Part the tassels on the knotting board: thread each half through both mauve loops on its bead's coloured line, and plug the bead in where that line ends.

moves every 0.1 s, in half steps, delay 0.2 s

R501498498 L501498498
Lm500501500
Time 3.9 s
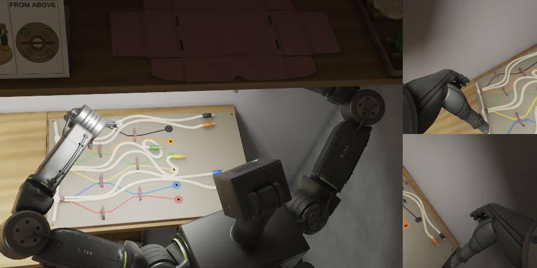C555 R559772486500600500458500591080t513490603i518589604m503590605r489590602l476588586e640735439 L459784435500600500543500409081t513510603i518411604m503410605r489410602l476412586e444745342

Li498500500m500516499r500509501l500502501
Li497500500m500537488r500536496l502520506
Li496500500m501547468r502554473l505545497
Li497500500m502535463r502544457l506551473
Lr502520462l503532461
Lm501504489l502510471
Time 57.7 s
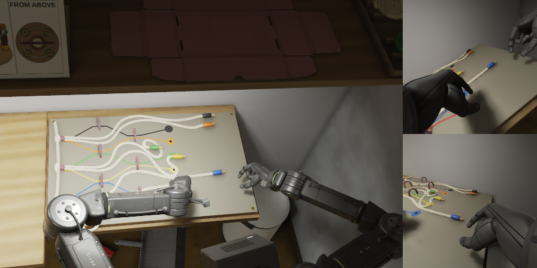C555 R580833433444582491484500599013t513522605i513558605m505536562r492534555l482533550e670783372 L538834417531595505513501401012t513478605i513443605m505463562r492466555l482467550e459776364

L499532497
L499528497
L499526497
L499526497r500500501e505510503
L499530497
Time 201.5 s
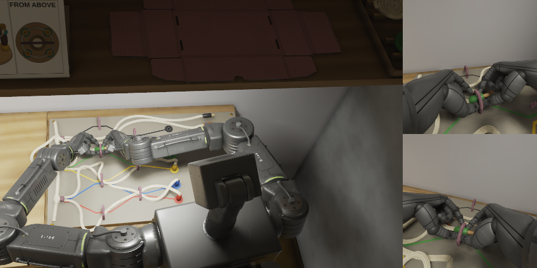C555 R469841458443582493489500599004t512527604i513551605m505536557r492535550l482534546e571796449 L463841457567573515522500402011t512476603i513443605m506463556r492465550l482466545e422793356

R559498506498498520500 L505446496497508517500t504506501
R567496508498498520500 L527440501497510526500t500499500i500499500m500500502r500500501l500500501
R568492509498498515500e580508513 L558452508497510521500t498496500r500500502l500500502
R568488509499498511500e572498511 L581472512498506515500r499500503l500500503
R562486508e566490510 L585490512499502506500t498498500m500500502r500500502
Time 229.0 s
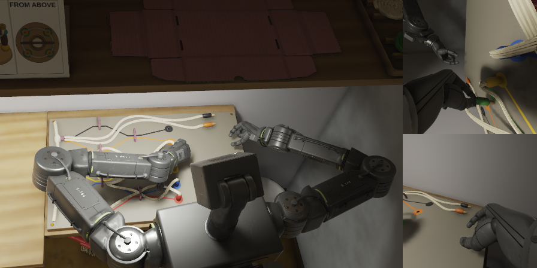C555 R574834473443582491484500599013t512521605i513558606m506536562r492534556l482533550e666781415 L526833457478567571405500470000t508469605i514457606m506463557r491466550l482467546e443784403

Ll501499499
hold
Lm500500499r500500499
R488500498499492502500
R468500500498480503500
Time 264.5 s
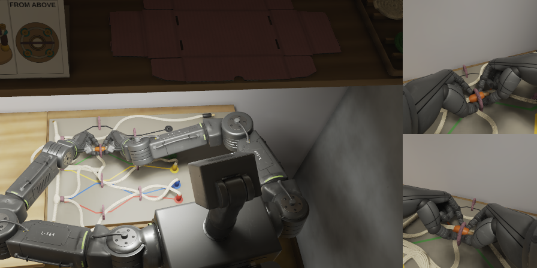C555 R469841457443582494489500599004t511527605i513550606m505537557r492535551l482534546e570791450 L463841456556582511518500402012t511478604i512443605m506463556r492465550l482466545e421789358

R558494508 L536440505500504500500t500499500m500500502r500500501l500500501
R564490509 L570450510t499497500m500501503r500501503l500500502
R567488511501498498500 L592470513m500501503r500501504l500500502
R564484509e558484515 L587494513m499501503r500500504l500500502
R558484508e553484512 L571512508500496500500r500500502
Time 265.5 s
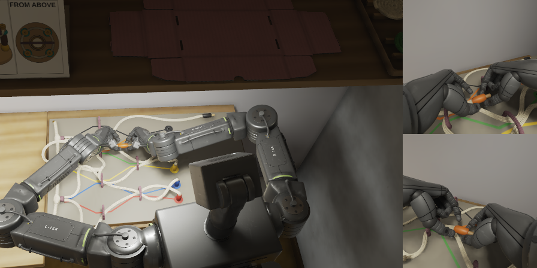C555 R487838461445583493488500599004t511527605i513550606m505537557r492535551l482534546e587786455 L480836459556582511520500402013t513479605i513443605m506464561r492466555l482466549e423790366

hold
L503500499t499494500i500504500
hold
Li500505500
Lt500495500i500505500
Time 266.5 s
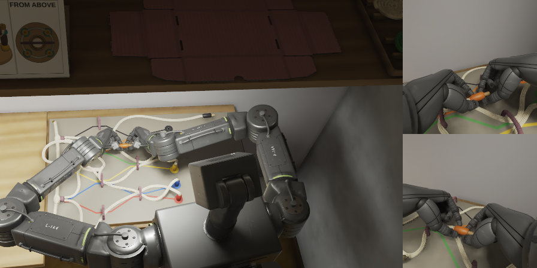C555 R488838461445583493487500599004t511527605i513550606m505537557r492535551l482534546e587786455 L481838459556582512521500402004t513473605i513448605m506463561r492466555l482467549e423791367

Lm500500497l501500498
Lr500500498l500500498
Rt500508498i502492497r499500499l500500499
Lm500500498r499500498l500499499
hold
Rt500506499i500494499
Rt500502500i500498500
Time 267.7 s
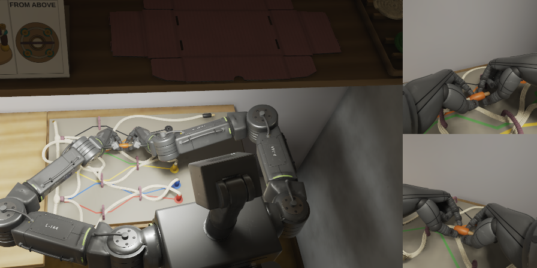C555 R488838461445583493487500599007t511525605i513552606m505537557r491534550l482534545e587786455 L481838459556582512521500402004t513472605i513448605m506463556r491465550l482466545e423791367

Rt501496500m500499503r500500503
Rt501498500i499503500m500500504l500500501
Rm500500504r500501503l500500501
Rm500500502r500500502l500500501
Rm500500502l500500501
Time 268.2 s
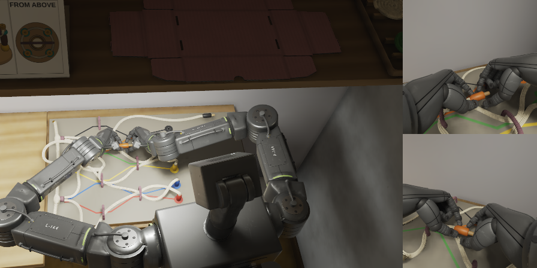C555 R488838461445583493487500599013t512521605i513557606m505537560r491534552l481534546e587786455 L481838459556582512521500402004t513472605i513448605m506463556r491465550l482465545e423791367

Rr500500501l501500501
Rr500500501l501500501
R504496498l500500501
R513482501l500500501
R526468508r500499501l500500501
R540464530500498500500
R552472555499496502500l500500501 L503498502
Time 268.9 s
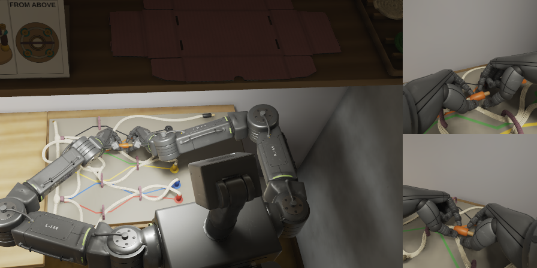C555 R490835462445583493488500599013t512521605i513557606m505536562r491534555l482534549e589785455 L481838459556582512521500402004t513472605i513448605m506463556r491465550l482465545e423791367

R555490577499494502500e565484503 L499502518501500503500
R549508583500494504500e560496500 L495504536
R529528563e526510499 L490508554500500504500
R506540533501502503500 L492508562500500504500
R490540510500506500500 L502508557
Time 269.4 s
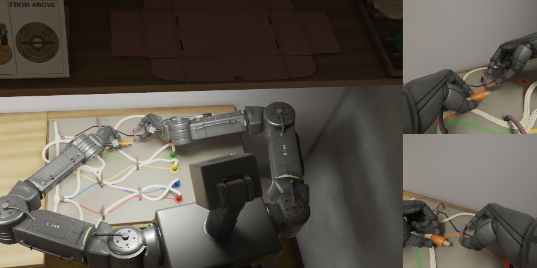C555 R498836475444582491484500599013t512521605i513557606m505536562r491534556l481534549e600783456 L480839465555583512521500402004t513472605i513448605m506463556r491465550l482465545e424791371

R480532498500510500500 L518506545501500505500
R484520496 L532504530
L543502518
L547502511
Rt501501500 L545502505
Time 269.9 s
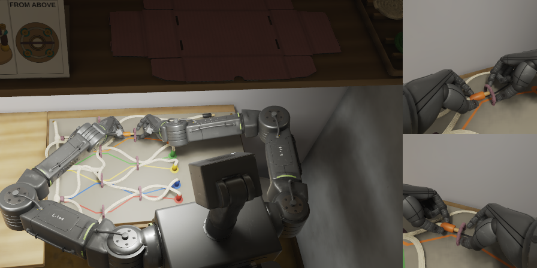C555 R495841476443582493488500599013t511521605i513557606m505536562r491534556l481534549e597787456 L483840473553584512521501402004t513472605i513448605m506463556r491465550l482465545e428793380

Rt502501499 L533502503
hold
hold
Rt502504500i500496500l501499501
Rt501505500i500494500
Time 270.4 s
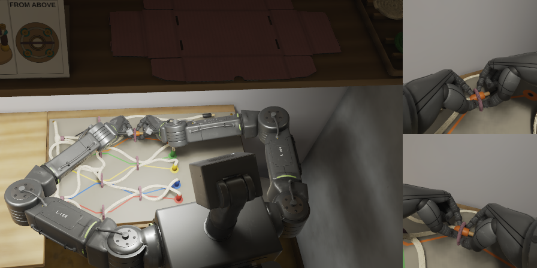C555 R495841476443582493489500599013t511521604i513557606m505536562r491534556l481534549e596787456 L489840474553584512521501402004t512472605i513448605m506463556r491465550l482465545e430795383

Ri500494500 Lt502494499i501506499
Rt502506500i501494500 L501498498m500500501l500501501
Rt502506500i501494500 Lr500500501
Rt502503500i501496500
Rt502504499i501494498r500500499l500500499
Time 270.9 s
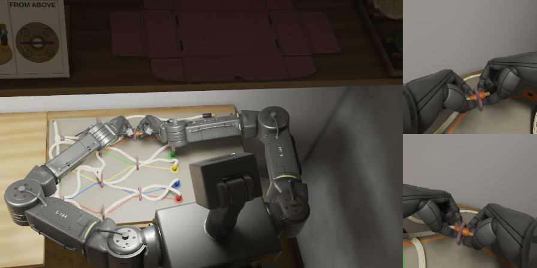C555 R495841476443582493489500599006t511525605i513551606m505537562r491534556l482533550e596787456 L489840474553584512521501402004t512472605i513448606m506463557r491465550l482466546e430795383

Rm500500498r500500498l500500498
Rt501504499m500500497r500500497
Rl500500498
Rt501504499m500500497r500500498
hold
Rr500501499l500501499
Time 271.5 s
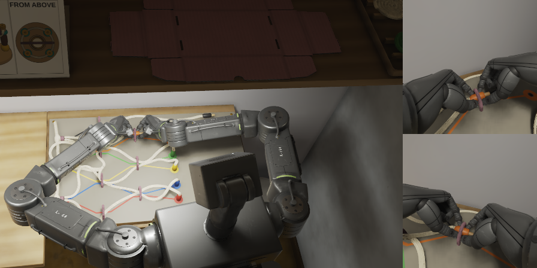C555 R495841476443582493489500599005t512525605i513550606m505537558r491533552l482533547e596787456 L489840474553584512521501402004t512472605i513448606m506463557r491466551l482466546e430794383

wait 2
Lt501497499i500503499
Lt500499500i500501500
Lt500501500i500499500
Lt500502500i500498500
Lt501503500i500498500
Lt501503500i500497500
Lt501507500i500494500m500500502r500500502l500500501
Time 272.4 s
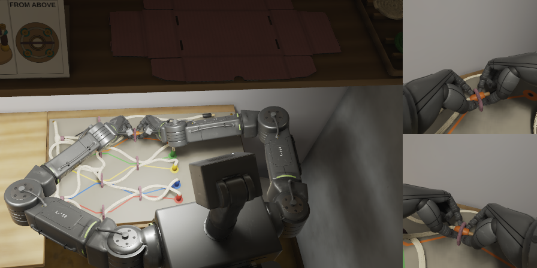C555 R495841476443582493489500599005t511526604i513550606m505537558r492534552l482534547e596787456 L489840474553584512521501402006t512474605i513446606m506463557r491466551l482466546e430794383

Lt501507499i499494499m500501503r500501502l501501502
Lt502507499i500498499r500501503l501501503
Li500501500m499500503
Lt501500500i500502500r500500502
Lt500498501l500500501
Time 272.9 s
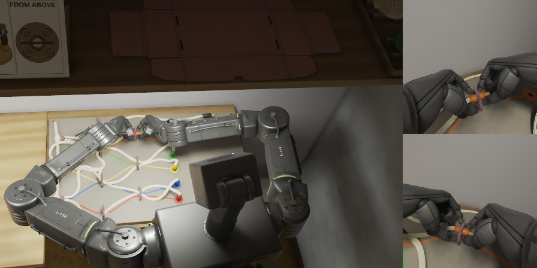C555 R495841476443582493489500599005t511526604i513550606m505537558r492534552l482534547e596787456 L489840474553584512521501402016t513481604i513441605m506464560r492467554l482468549e430794383

R512498500 L497490498m500499501r500500501
R530498503500498500500 L490476497t500497500
R552494506 L498460496501502494500t500498500
R568488506501496498500e561482498 L515446497501508487500
R571478504e569476496 L542446499503510479500t500498500i500503500
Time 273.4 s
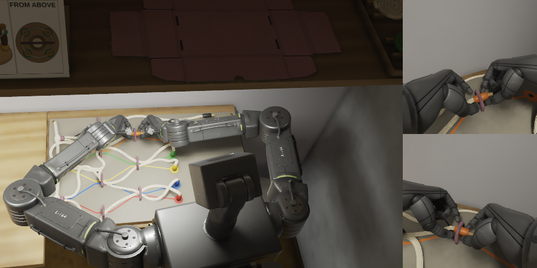C555 R498841476443582493488500599005t512525605i513550606m505537558r492534552l482534547e600787456 L488838474554584512521501402013t513479605i513442605m505463562r492467555l482468550e429793382

R570470499e566472494 L568460498504508472500t500495499i500505499r500500499
R566466494e565474491 L576478495505504471500t500498500i500502500r500500501
R558464492e559476490 L572490495504502472500t500498500i500501500
R546470492e544480491 L551494495504500481500t500496499i500505499m500500499r500499499l500499499
Re526488494 Lt500499500i500501500m500500501r500499500l500500501
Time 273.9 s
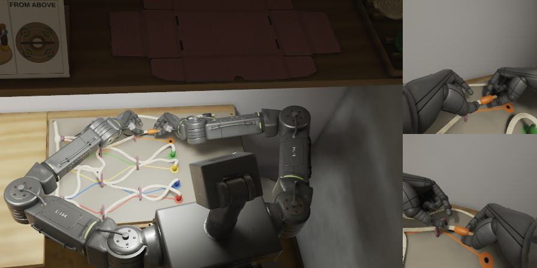C555 R513835476444582493487500599005t512525605i513550606m505537558r492534552l482534547e614782454 L500830474569572511516500401008t513475604i513445605m505463562r492467556l482468550e431794384

L514498496t500496499i500504499m500500499r500500499l501500500
L504500498501500498500t500501501i500499501m500500501r500500501l500500501
R501498498 Lt500498500i500502500m500500499r500501500
Lt500502501i500498501m500500501
hold
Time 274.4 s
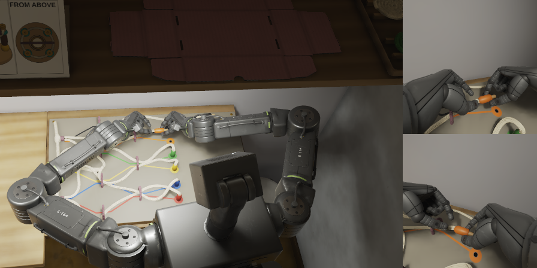C555 R515833476444583492487500599005t512525605i513550606m505537558r492534552l482534547e617781454 L503830474571570512516501401005t513473604i513448605m505463562r492466555l482467550e431796384

hold
hold
R499498497
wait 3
L506508497
L511516497
L515522497498500499500
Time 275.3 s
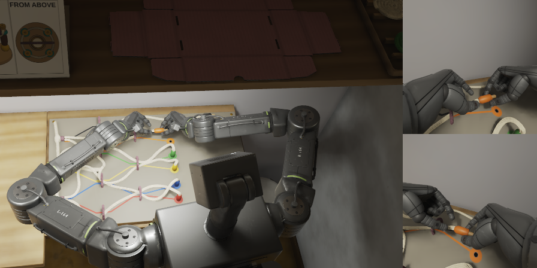C555 R515833476444583492487500599005t512525605i513550606m505537558r492534552l482534547e617781454 L503830474571570512516501401007t513474605i513447606m505463562r492467555l482467550e431796384

L515520497
L513514498
hold
hold
Lt500496500i500504500
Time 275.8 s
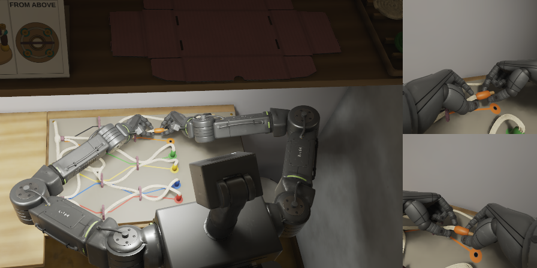C555 R515833476444583492487500599005t512525605i513550606m505537558r492534552l482534547e617781454 L505834474571569511516500401007t513474605i513447606m505463562r492467555l482467550e433798385

Lt499494500i500506500
Lt499494500i500507500
Lt500494500i501507500
Lt500494499i501507499
Lt500492499i501508498
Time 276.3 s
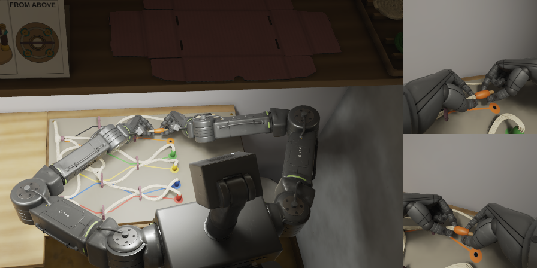C555 R515833476444583492487500599005t512525605i513550606m505537558r492534552l482534547e617781454 L506834474571569512516500401000t512469605i513452606m505463562r492467555l482467550e433798385

Li501505499
Lt501492497i502510497m500500499r500499500l501500499
Lt501491497i502511497m500500497r500499498l501500498
Lr500500498
Li501510497m500500497r500500498l500500498
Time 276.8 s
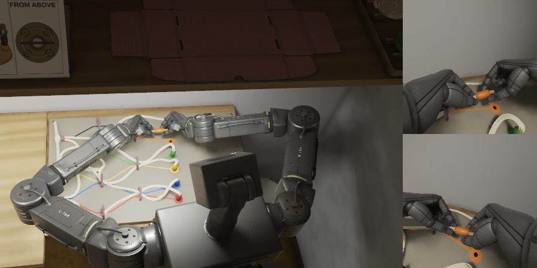C555 R515833476444583492487500599005t512525605i513550606m505537558r492534552l482534547e617781454 L505834474571569512516500401000t512468606i514453607m505463562r492466555l482467550e433798385

Rt500502499i500498499 Lt501489497i502511497m500500497r500500498l500500498
Rt501500500i500501500 Lt501488496i502512496r500500498
Rt500499500 Lm500500498r500500498l500500498
Rt500499500i500502500 Lm500500498r500499498l500499498
Rt500498500i500502500
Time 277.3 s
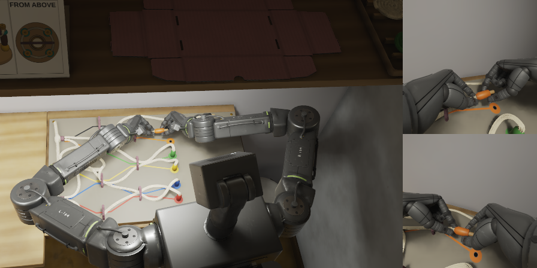C555 R515833476444583492487500599007t511524605i513550606m505537558r492534552l482534547e617781454 L505834474571569512516500401000t513469606i514454606m505463557r492466552l482467547e433798385

Rt500497500i499503500 Lr500499499
Rt501496500i499506500m500500502r500500501l500500501 Lm500500499r500499499
Rr500500502l500499502
Rt501499500l501499502
Rt501502500m500500502r500500502l501499502
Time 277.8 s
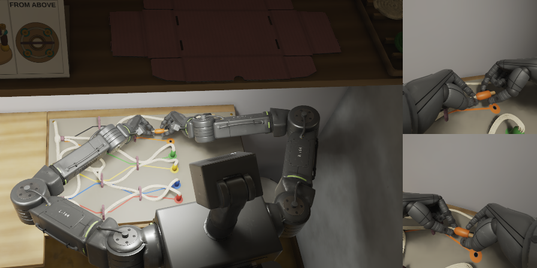C555 R515833476444583492487500599013t512520605i513555605m505537559r492534552l482534547e617781454 L506834474571569512516500401000t513469606i514454606m505463555r492465550l482466545e433798385

hold
Rm500500502r500500501l500500501
R510490499r500500501 Ll500500499
R523476500m500500501
R548470500500498500500
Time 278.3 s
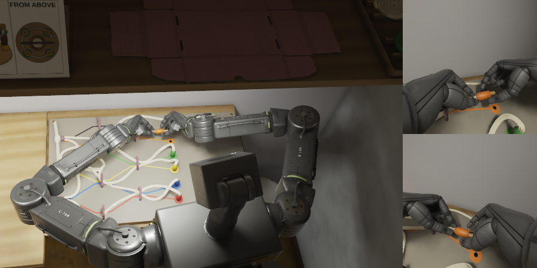C555 R515833476444583492487500599013t513521605i513557605m505537561r492534555l482533550e617781454 L506834474571569512516500401000t513469606i514454606m505463555r492465549l482466545e433798385

R578474501e577480475
R603484501499496502500e599484460 L505496499504504505500
R615490504e608486449 L510494499512512516500e503496506
R621498507499496502500e608490440 L515494497519518527500e504484516
R621504514e599494435 L518494497521522535500e505482519
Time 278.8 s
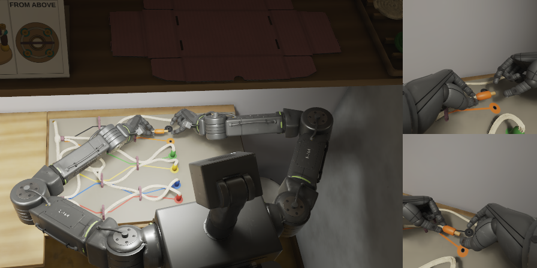C555 R528829476444582492485500599013t513521605i513557606m505537562r492534555l482533550e632777448 L506834474570570512515501401000t513469606i514454606m505463555r492465549l482466544e433798386

R620510520e589496433 L518492497523524536500
R619512526 L518492497523524536500
R617516530 L518492497523524536500
R613518532 L516494496522524538500
R605518530 L516492496522526538500
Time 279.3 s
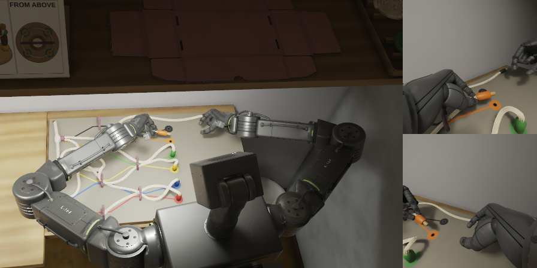C555 R552830481443582491484500599013t513521605i513557606m505537562r492534555l482533550e651776434 L509833474554583513498517402000t513469606i514454606m505463555r492465549l482466544e434794389

R589514526 L516492496523526536500
R565510519 L519492495521526535500
L516492496521524535500
R516502504 L516494496523524536500
L517494494523524536500
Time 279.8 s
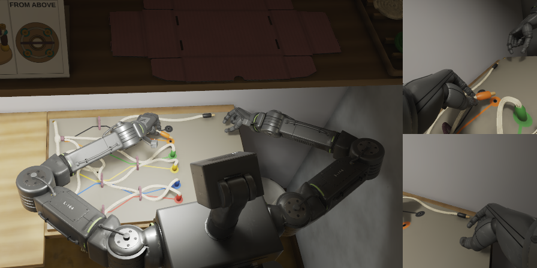C555 R571833486443582491484500599013t513521605i513557606m505537562r492534555l482533550e659777425 L512832473534592519474528408000t513469606i514454606m505463555r492465549l482466544e436791393

L517494494523524536500
L517494494523524536500
L517496494523526536500
L517496494523526536500
L515496495523526536500e511478518
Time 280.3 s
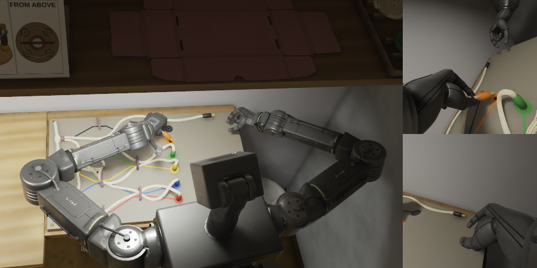C555 R572834487443582491484500599013t513521605i513557606m505537562r492534555l482533550e659777425 L515831473512594531449533420000t513469606i514454606m505463555r492465549l482466544e438788396

L516496493523524536500e512478519
L516496493523524536500
L517494494523524536500
L515494495521524535500
L516496493521524535500
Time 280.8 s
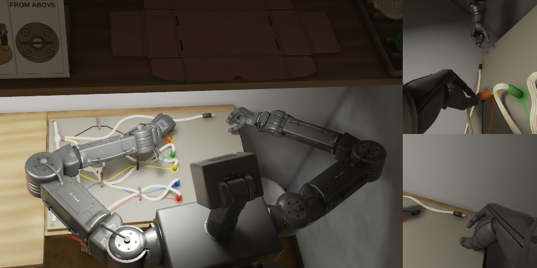C555 R572834487443582491484500599013t513521605i513557606m505537562r492534555l482533550e659777425 L518831473495589545428528436000t513469606i514454606m505463555r492465549l482466544e440784400

L516496493523526536500
L516498493523526536500
L516498493523526536500
L515498495523524536500
L515498495523524536500
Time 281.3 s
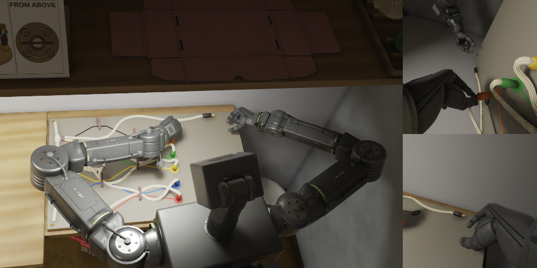C555 R572834487443582491484500599013t513521605i513557606m505537562r492534555l482533550e659777425 L520830473484579559414518452000t513469606i514454606m505463555r492465549l482466544e443781403

L515498495523524536500
L510498494518520529500
L506498494512512519500
L502498497
hold
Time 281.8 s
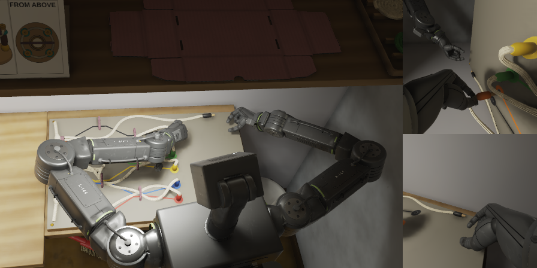C555 R572834487443582491484500599013t513521605i513557606m505537562r492534555l482533550e659777425 L523829472477564574405501469000t513469605i514454606m505463555r492465549l482466544e445779405

hold
hold
hold
R498498496
R496498495 L497498498
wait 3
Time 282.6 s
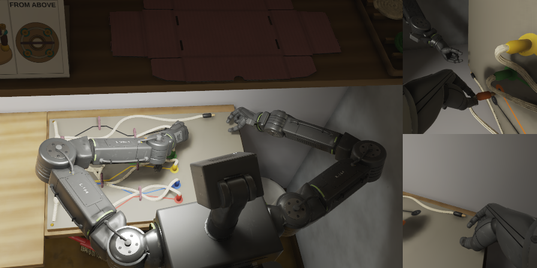C555 R572834487443582491484500599013t513521605i513557606m505537562r492534555l482533550e659777425 L523829472476563574405500470000t513469605i514454606m505463555r492465549l482466544e445779405

hold
L500508496499500495500
L500518496497500489500e496516495
hold
L498510496
hold
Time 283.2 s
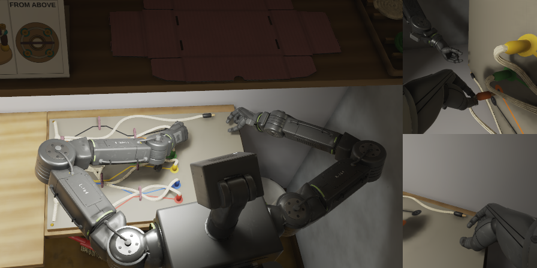C555 R572834487443582491484500599013t513521605i513557606m505537562r492534555l482533550e659777425 L523831472478564574405503469000t513469605i514454606m505463555r492465549l482466544e445780405

hold
L499500497
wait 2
L501502498
L501504498
L501506498
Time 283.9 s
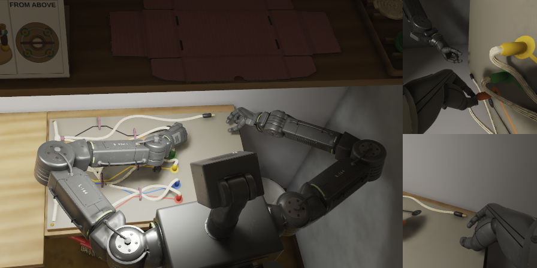C555 R572834487443582491484500599013t513521605i513557606m505537562r492534555l482533550e659777425 L523832472479565573405504470000t513469605i514454606m505463555r492465549l482466544e445781405

L499510497
L499514497
L499516497
L499518497
L499520497t500487496i501513495
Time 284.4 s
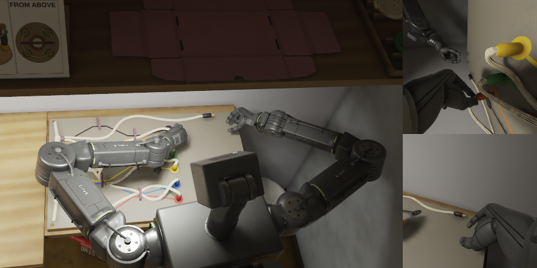C555 R572834487443582491484500599013t513521605i513557606m505537562r492534555l482533550e659777425 L523834472479564574405504470000t513469605i514454606m505463555r492465549l482466544e445783405

L498518499t501486496i502514495m500499499r500500499l500499500
L497514498498500499500t501488497i502513496
Lm500500501
Lr500500501l501501501
Lt503489496m500501502
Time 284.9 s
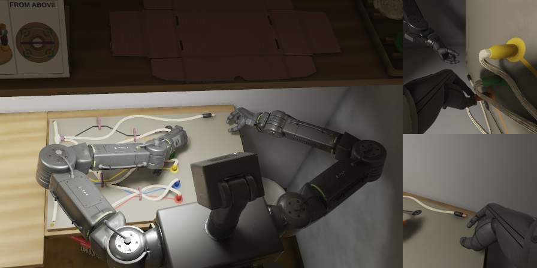C555 R572834486443582491484500599013t513521605i513557606m505537562r492534555l482533550e659777425 L524835472480564574405505470000t510467605i513452607m505462554r492465548l482465544e445784405

Lr500501502
L498504499t503491497i502512496m500500502l500500501
L499494497t503498499i501503499m500500503r500501502l500500502
L502486492t503507499i500493499m500500505r500502503l500501503
R498498499 L505480482498500499500t502509499i499489499m500500505r500502503
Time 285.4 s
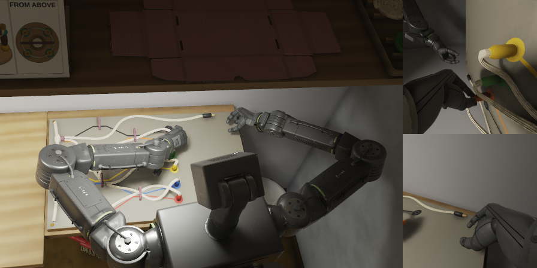C555 R572834487443582491484500599013t513521605i513557606m505537562r492534555l482533550e659777426 L524835472480565573405505470000t510470605i514454606m505463558r492466551l482466546e445784405

L507474476491496495500t502509499i499488498r500501502
L508470477481488489500i499493500r500500501l500500501
L508472486470482483500t500502500r500499501l500500502
L506474497464478479500
L504478500461478480500
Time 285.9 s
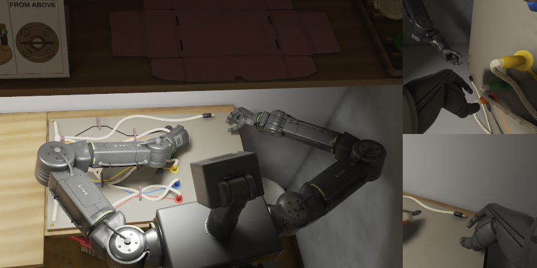C555 R572834487443582491484500599013t513521605i513557606m505537562r492534555l482533550e659777425 L525831469480572567407506465014t513479604i513442606m505463562r492467554l482467549e445780405

L502478504461478480500r500499501e516454512
Re497500501 L502478504462476478500
L502478504462476478500
L501478505462476478500
L501484505465474477500
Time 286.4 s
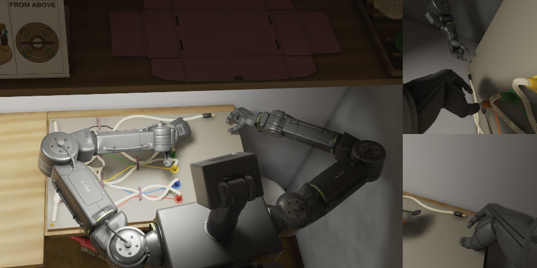C555 R572834487443582491484500599013t513521605i513557606m505537562r492534555l482533550e659777425 L526828469483589541415508448013t513479604i513442606m505463562r492466555l482467550e448772407

L501486505466472476500
L502488504467470477500
L502492504470468476500
L501496503474466476500
L501498503477464475500
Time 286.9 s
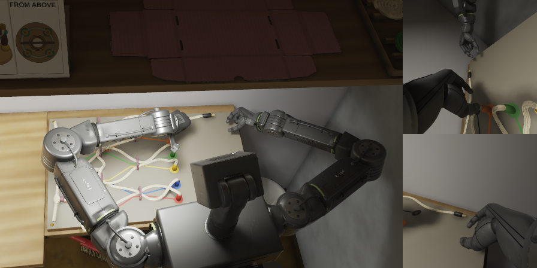C555 R572834487443582491484500599013t513521605i513557606m505537562r492534555l482533550e659777425 L527825470494599514430506429013t513479604i513442606m505463562r492466555l482467550e450770409

L501500503479462476500
L502504501481460477500
L502508501485460478500
L500512500487458479500
L500514500490456481500
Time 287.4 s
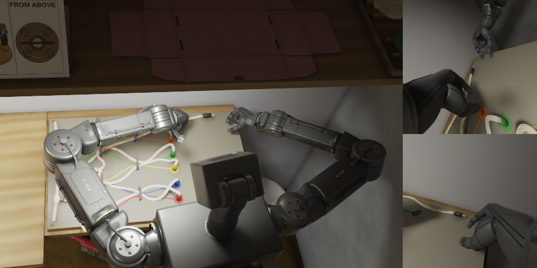C555 R572834487443582491484500599013t513521605i513557606m505537562r492534555l482533550e659777425 L528826470508600501450505413013t513479604i513442606m505463562r492466555l482467550e450773409

L500514500492454482500e499522502
L501516498493454480500e502522501
L501516498495454481500
L501518498495454481500
L501520498494454483500
